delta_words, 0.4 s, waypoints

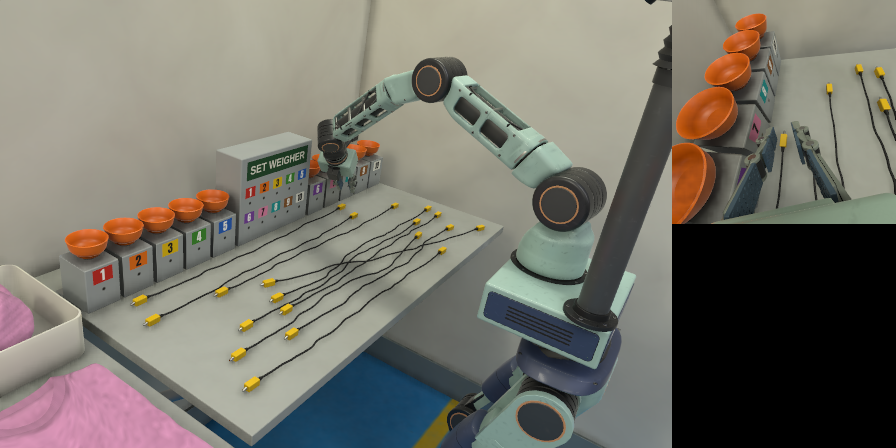R 98 608 1574, 24 71 66, 94 -1 -33, 29. Camera 1518, 5 42 90, 99 -11 0

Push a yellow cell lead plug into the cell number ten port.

R left 10 down 35 away 8 cw 1
